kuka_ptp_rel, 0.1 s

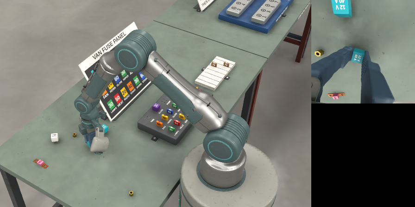R joints 12 49 101 0 30 -61, 574 -120 28, 0 0 -100, -75 66 0, 26. Torso joints 240. Base. Camera 23 973 1346, 18 -72 -67, -97 -25 0

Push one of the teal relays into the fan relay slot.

PTP_REL {A1 0.00, A2 -0.70, A3 0.19, A4 0.00, A5 0.50, A6 0.00}
GRIP(0.4)
